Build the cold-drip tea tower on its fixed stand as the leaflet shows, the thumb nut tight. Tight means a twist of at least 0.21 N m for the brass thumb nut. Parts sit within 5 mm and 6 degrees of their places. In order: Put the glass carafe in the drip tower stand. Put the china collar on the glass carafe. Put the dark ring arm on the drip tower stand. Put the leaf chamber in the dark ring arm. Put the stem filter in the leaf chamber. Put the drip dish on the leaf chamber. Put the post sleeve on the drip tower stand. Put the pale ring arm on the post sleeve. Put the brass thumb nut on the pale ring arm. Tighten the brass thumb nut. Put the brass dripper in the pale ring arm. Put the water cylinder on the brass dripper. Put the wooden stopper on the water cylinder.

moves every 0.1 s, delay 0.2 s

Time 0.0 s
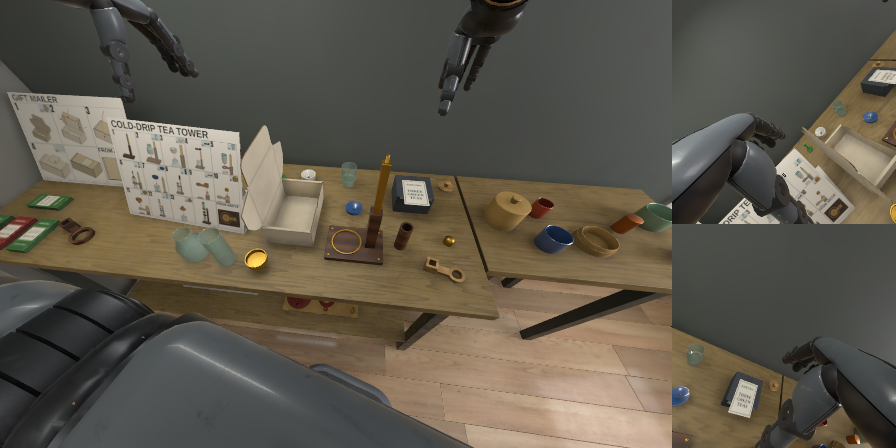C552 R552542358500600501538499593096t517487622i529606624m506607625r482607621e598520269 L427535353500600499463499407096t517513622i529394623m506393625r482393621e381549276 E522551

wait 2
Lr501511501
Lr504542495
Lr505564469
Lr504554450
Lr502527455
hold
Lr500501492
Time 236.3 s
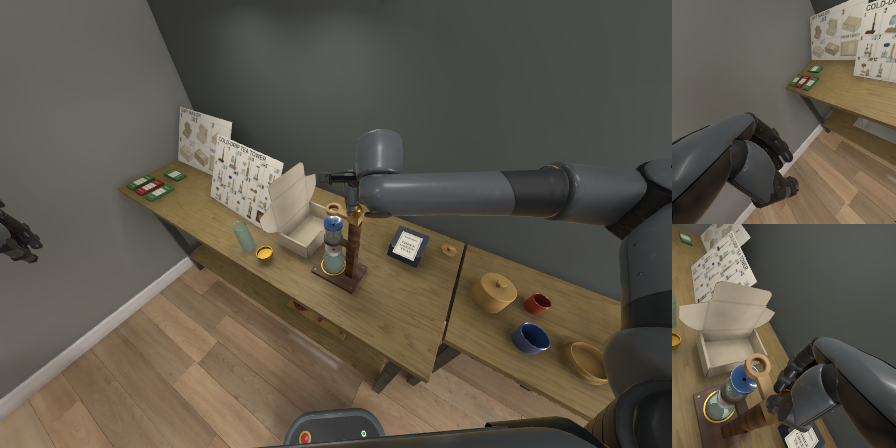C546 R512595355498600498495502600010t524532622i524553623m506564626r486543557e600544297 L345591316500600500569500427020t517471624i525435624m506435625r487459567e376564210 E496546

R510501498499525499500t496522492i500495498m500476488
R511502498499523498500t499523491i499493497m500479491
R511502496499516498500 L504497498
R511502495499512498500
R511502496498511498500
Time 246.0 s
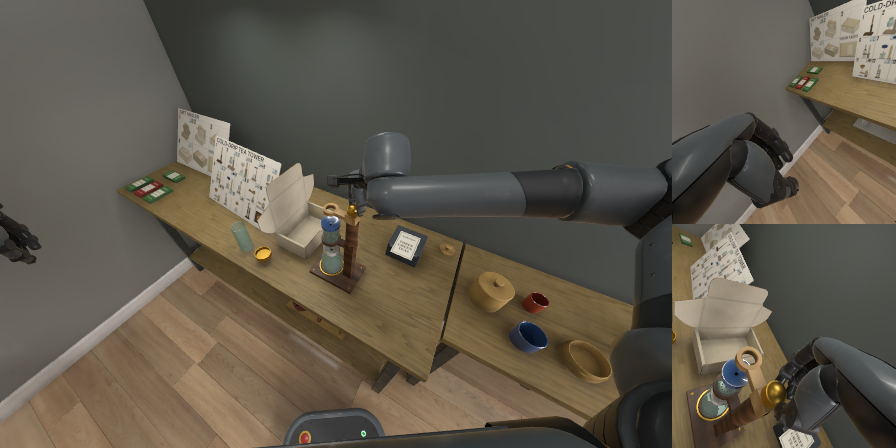C546 R514596356498600500495500600014t510530622i525565625m506555622r486543556e600541295 L344590316500600500569500427020t517471624i525435624m506435625r487459567e374565210 E496546

R489499500499529500500
R489499501499529499500 L496503501
R490498501500527499500t512524492i498481494m500494499
R491498501500522500500e476500512
R490498501499514500500i498481494e483497508
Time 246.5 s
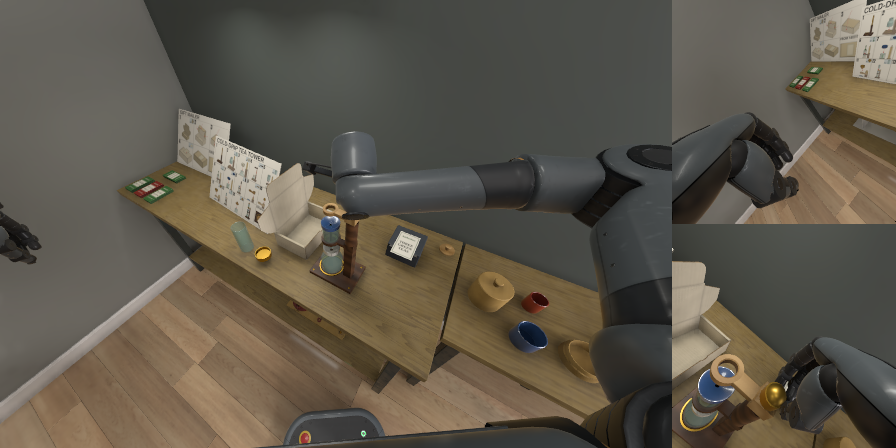C546 R515596356498600500548501588005t505535620i525561625m506551620r486543556e589543304 L344590316499600500569500428020t517471624i525435624m506435625r487459567e374565210 E496546

Rt514523492i498481493m500493497
R490498502t514523492i498480493 L497503502
Rm500492497
R496500501500500500500
Rt515524491i498479492m500491496
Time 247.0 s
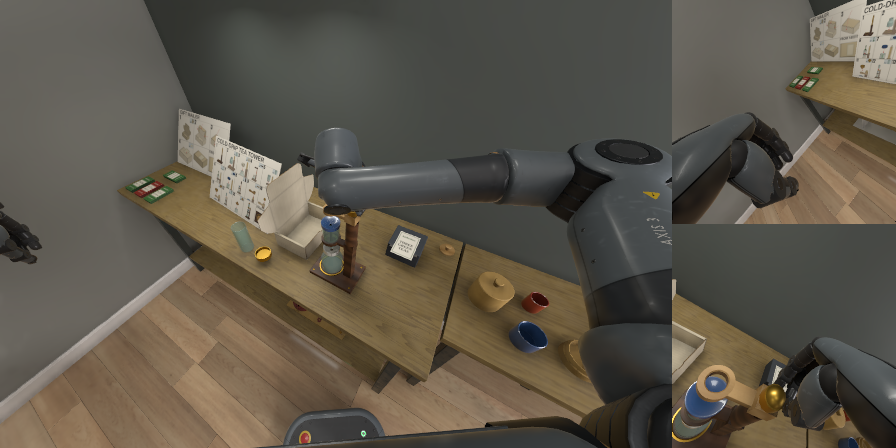C546 R515596356499600500567501575000t504538620i525559625m506550621r486543556e583543307 L344590316499600500569501428020t517471624i525435624m506435625r487459567e373564210 E496546

hold
hold
R494501501 L498502502
Rt514521493i499484494m500494497r500500501
Rt510505499i500500498m500508501r500499505
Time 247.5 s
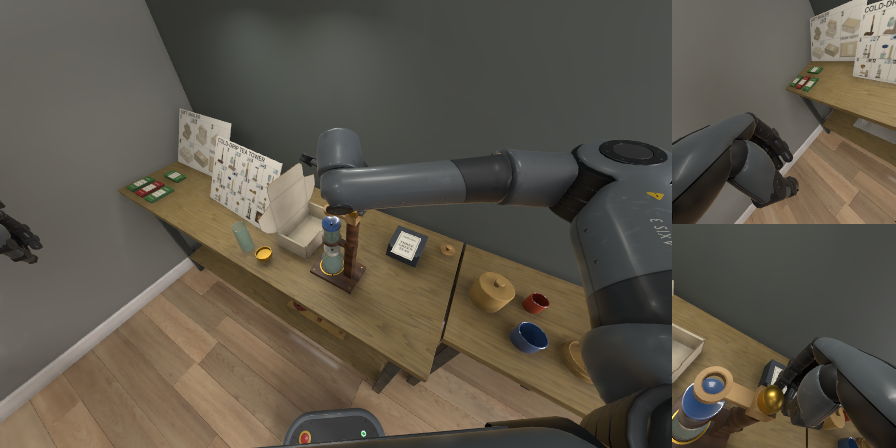C546 R516596356499600500567500574000t505538620i524556626m506549622r486543556e585543306 L345591316500600500569500427020t517471624i525435624m506435625r487459567e374564210 E496546

Rt507485502i501514500m500520502r500496507
Rt511474503i502519500m500525503r500498507
Rt512471503i502518499m500524502r500500506
Rt514474502i501514499m500515501r500500504
Rt509489500m500507500
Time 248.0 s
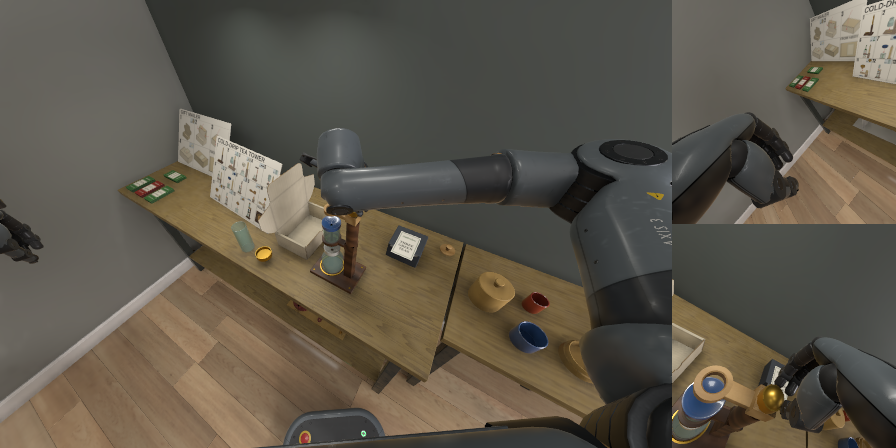C546 R516596356499600500567500574019t506531621i525566625m506566624r487540562e585543306 L345591316500600500569500427020t517471624i525435624m506435625r487459567e374564211 E496546

R500500499t501500500
Rt498505500 L502498500
R502500499t497506500
L501500500
hold
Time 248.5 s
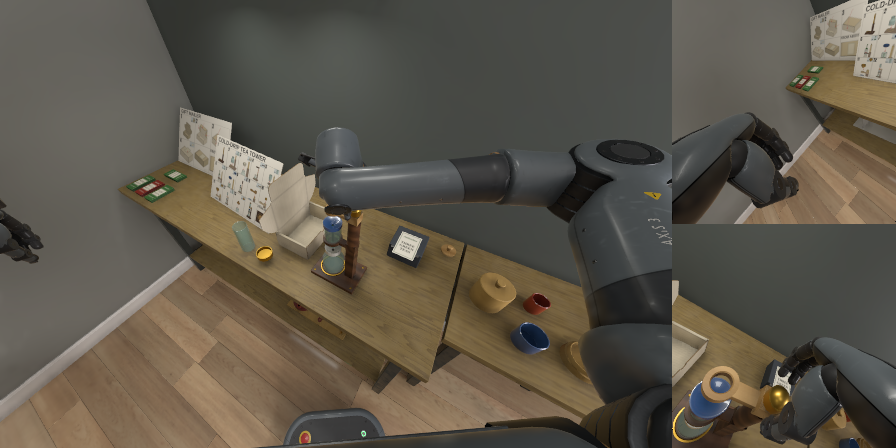C546 R515596356499600500567501575054t518509623i527580624m506580625r487540566e585543306 L345591316500600500569500427020t517471624i525435624m506435625r487459567e375564210 E496546

hold
hold
L500499499
R498493500t500499500i500501500m500501499 L505503502500499500500t500505500i501494500m500495499
R494480500500499501500e495484500 L513510507501496499500t500511500i501489500m500489499
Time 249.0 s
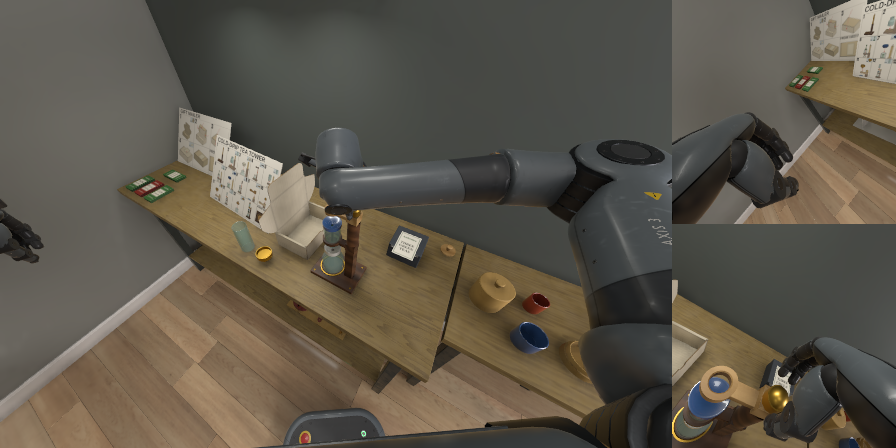C546 R516596355499600500567501575051t517513623i527580624m506580625r487540566e585543306 L345591316500600500569500427020t517471624i525435624m506435625r487459567e375564210 E496546

R503478500m500501500e503477495 L522516513502494498500t500516500i502484500m500484500
R522488499e519485488 L530522518502492498500t500518500i502482500m500482500
R538503498500499500500e531497482 L537525522503490497500t500519500i502482500m500482500
R546519498e534505479 L541526524503490497500t500519500i502483500m500482500
R547528498e534508477 L541527524503490497500i501488500
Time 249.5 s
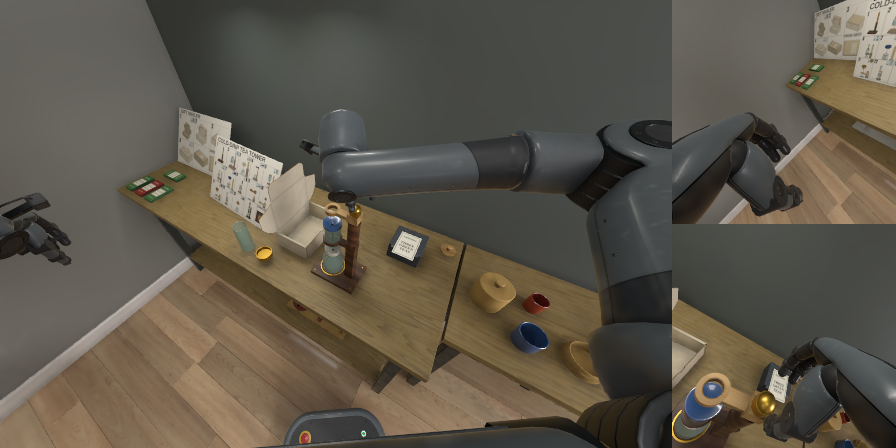C546 R519589355498600500566501575053t517512623i527581624m506581625r487540566e589536304 L354598322502600502575500434049t517486624i527420625m506420625r487459567e375563214 E496546

R544531498500499500500e532510475 L539528524504489497500e498493531
R543531498e530512474 L537529523504489497500e499509533
R543531498500499500500 L537529522504489498500e503529535
R544531499500499500500 L539529523504489498500
R544531502500499500500 L540528524504490498500
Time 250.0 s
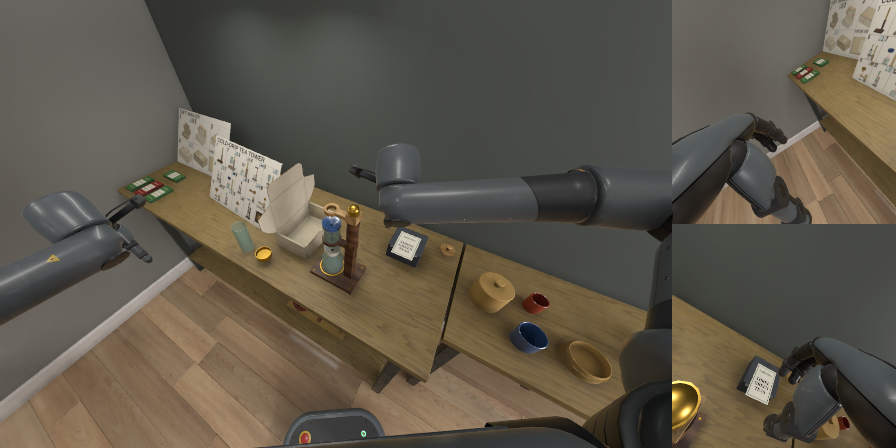C546 R543603354499600500565501576053t517512623i527581624m506581625r487540566e606541290 L375613335505599509587500451086t516505624i528402625m506402625r487459567e372560229 E496546

R543532506500499500500 L540528525504490498500
R542532511500499500500 L540528524504490498500
R541532515 L540528524504490498500
R539532519501499500500 L540528524504489499500
R537531522 L539528524504489499500e532525534
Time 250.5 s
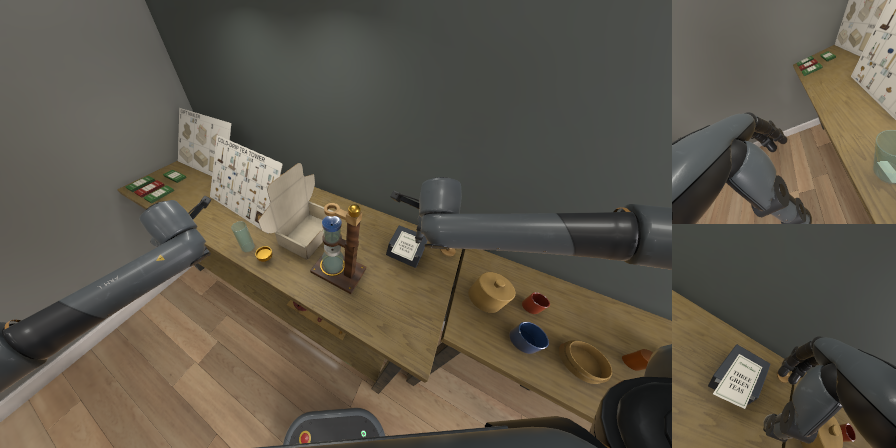C546 R567621356499600499563501578053t517512623i527581624m506581625r487540566e616545278 L397629349505598517595500470086t517505624i528402625m506402625r487459567e381584250 E496546

R536531525501499500500 L539528524504490499500e534520533
R535531526 L538528523503490499500e536518530
R535530527501499500500 L536527521503490499500
R533529526e492514511 L531524518504492500500
R531528523501499500500e490514514 L525521515503493500500
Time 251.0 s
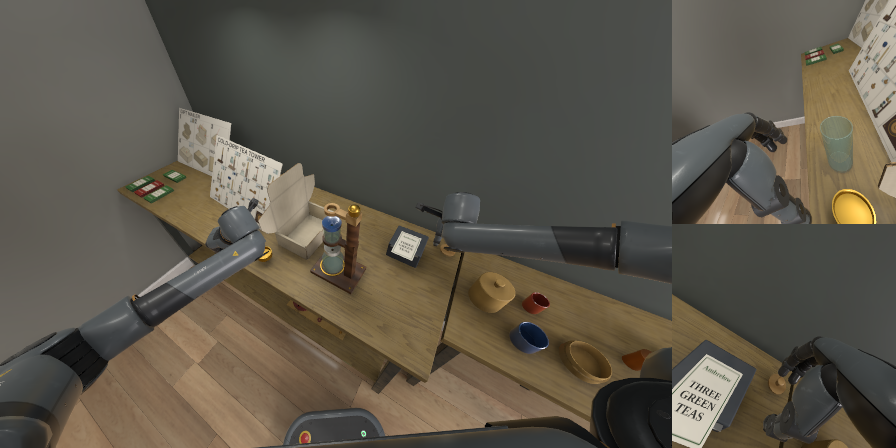C546 R588638368499600499561501579053t517512623i527581624m506581625r487540566e616551278 L419645362502597525599500490086t517505624i528402625m506402625r487459567e399597268 E496546

R526524521 L519518511502495499500
R521522517501499500500 L513515508502497499500
R516519513 L507511504
R511516510 L502505501
R505510506 L500501500500500500500
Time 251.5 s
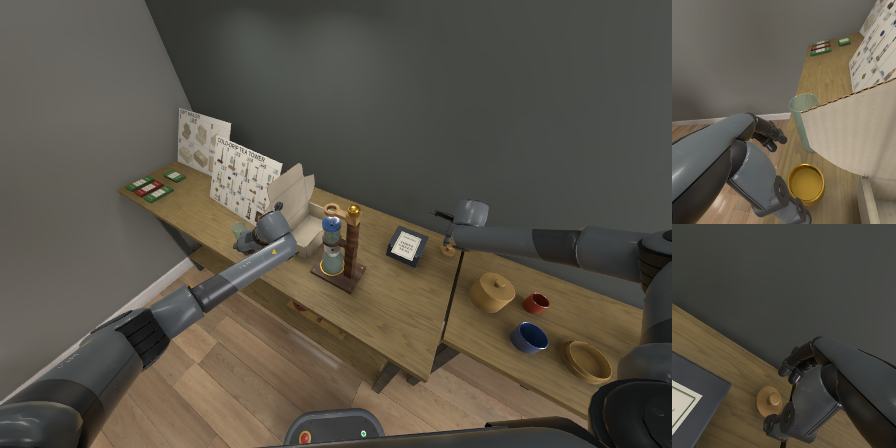C546 R604654380499600499559501580053t517512623i527581624m506581625r487540566e611560284 L432657370499596529600500502086t517505624i528402625m506402625r487459567e415602277 E496546

R501504502
hold
hold
L497511502t500498500i500503500m500503500
L496522504t500496500i499505500m500505500
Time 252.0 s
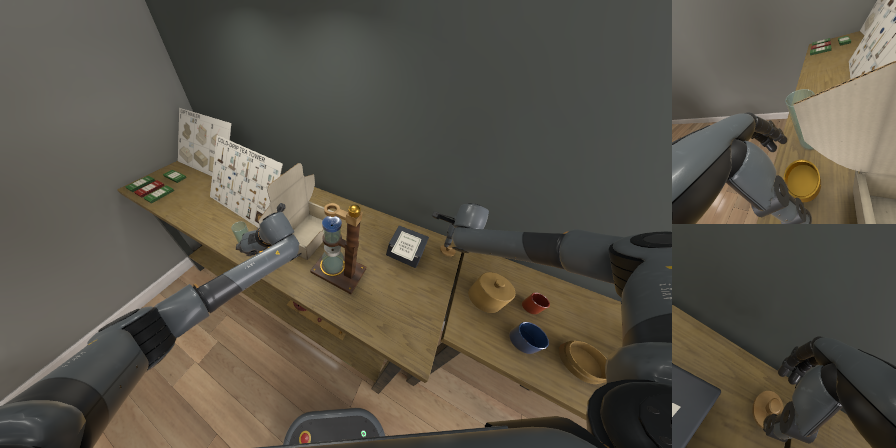C546 R608659383499600500559501580053t517512623i527581624m506581625r487540566e609564287 L433658370499596529600500502086t517505624i528402625m506402625r487459567e416602278 E496546

L497523505i500505500
L499520506t500496500i500503500m500504500
L500516505t500499500m500501500
L500512503t500494501i500504501m500504500r500500499
L500506501t500501500i500501500m500501500r500501500
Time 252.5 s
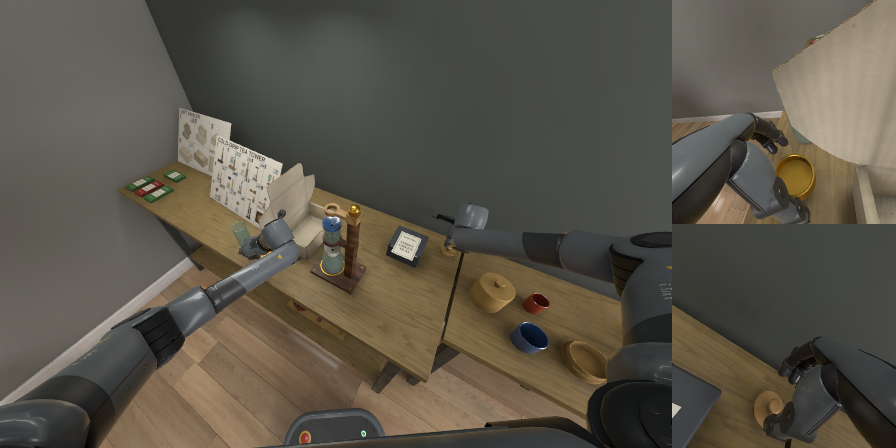C546 R608659383499600500559501580053t517512623i527581624m506581625r487540566e609564287 L431667373499596529600500502077t517501624i528407625m506407625r487459567e420603279 E496546

Lt500494501i500504501m500504500r500500499
Lt500489500i500506500m500506499r500500497
Lt500503500i500499500m500499500r500500501
Lt500499500i500501500m500502500r500500499
Lt500504499i500500499m500504501r500500502
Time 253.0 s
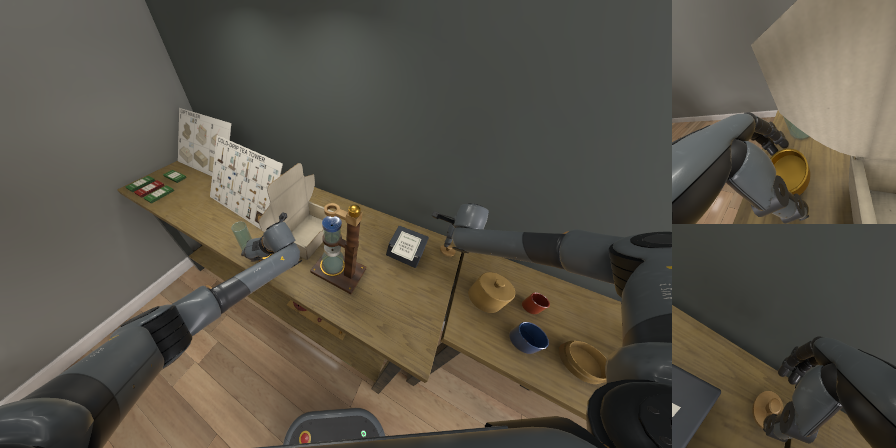C546 R608659383499600500559501580053t517512623i527581624m506581625r487540566e609564287 L431671373499596529600500502067t517495625i527412625m506411624r487460566e422604279 E496546

Lt500502499m500505500
Lt500501499i500503500m500505500
Lt500498500i500505500m500505500
Lt500497500i499505500m500505500
L500500500t500496500i500504500m500501500
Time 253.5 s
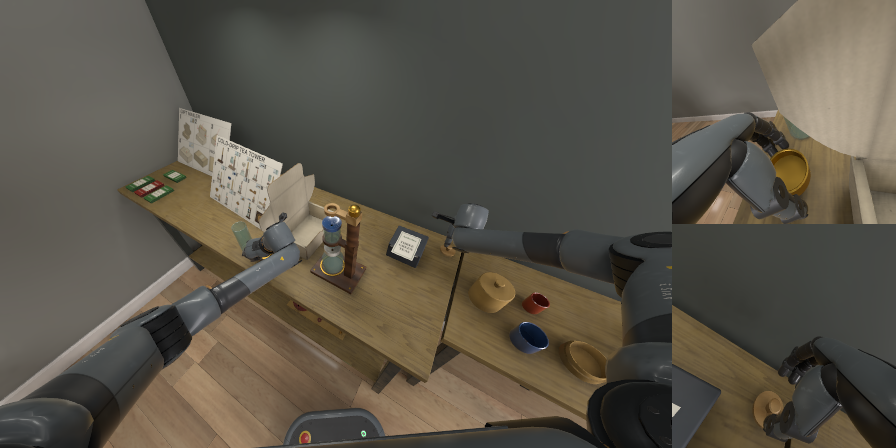C546 R608659383499600500559501580053t517512623i527581624m506581625r487540566e609564287 L431671373499596529600500502065t517497624i527414625m506416625r487460567e422604279 E496546

Li500505500m500499500
Lt500496500i500505500m500498500
Lt500496500i500505500
Lt500499500i500501500m500501500
Lt500493500i500504500m500505499r500500499
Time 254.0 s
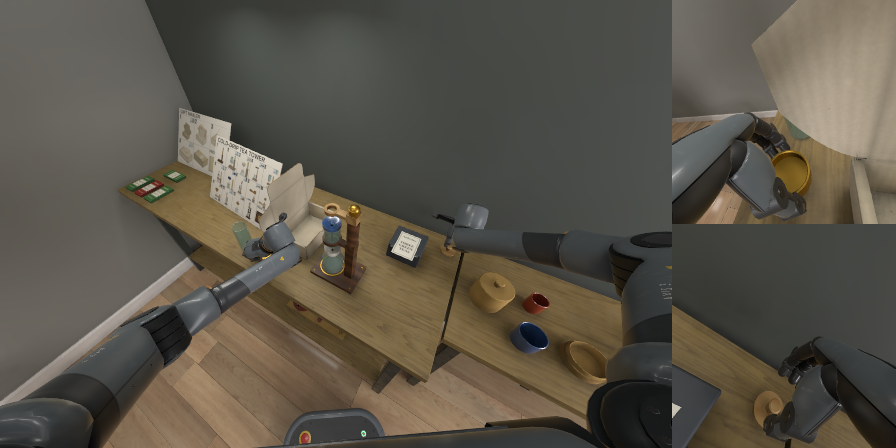C546 R608659383499600500559501580053t517512623i527581624m506581625r487540566e609564287 L431671373499596529600500502056t517492624i527420625m506418625r487460567e422604279 E496546

Lt501486499i499507499m500508498r500500497
Lt501481498i499510499m500509498
Lr500500497
Lt501481498i499512499m500509499r500500497
Lt502481498i499512498r500500497
Lr500500497
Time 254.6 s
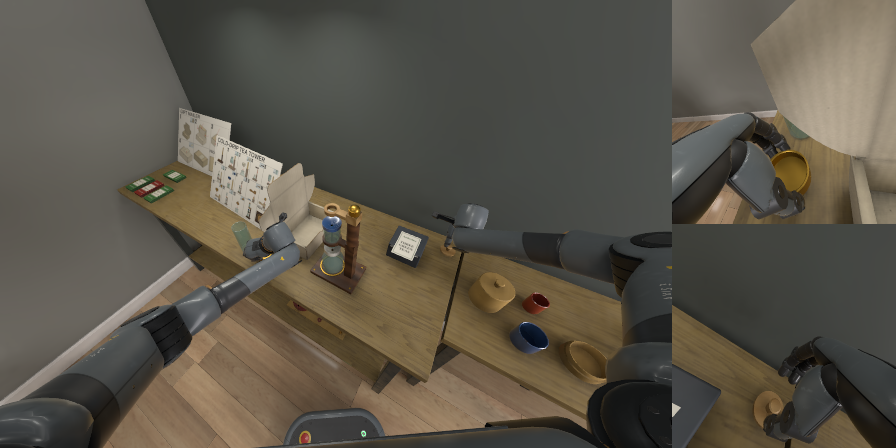C546 R608659383499600500559501580053t517512623i527581624m506581625r487540566e609564287 L431671373499596529600500502052t516490624i526421625m506421624r487460563e422604279 E496546

Lm500509498r500500497
L500498500
L501488499500501500500r500499497e491497499
L502476496500504500500e483495496
L505464491500509500500e475495490
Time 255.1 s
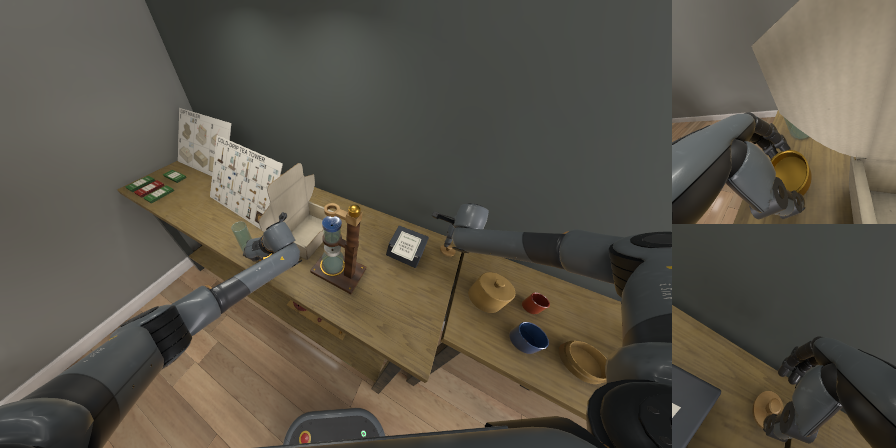C546 R608659383499600500559501580053t517512623i527581624m506581625r487540566e609564286 L431670373499596529600500502052t516490624i526421625m506421624r487460559e422604279 E496546

L509457484500513500500e470495486
L514454479500516500500r500498499e469494484
L517456475500517500500e472493483
L520460471500517500500e475493483
L523463468500517500500e479493484
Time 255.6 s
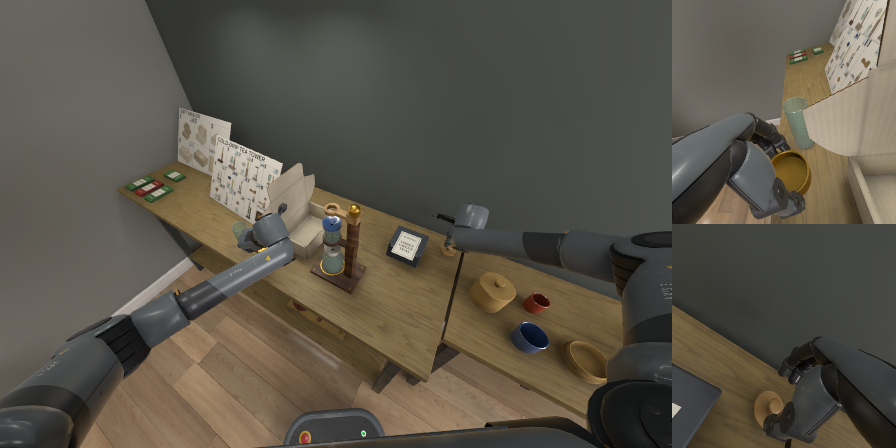C546 R608658383499600500559501580053t517512623i527581624m506581625r487540566e609564287 L437648366506595529598500480052t516490624i526421625m506421624r486458557e409601274 E496546

L524465466500517500500e482493486
L525466465500517500500e484493488
L526467466500517500500e487493491
L527467469499517500500e491493496
L530465476499517500500e497493505
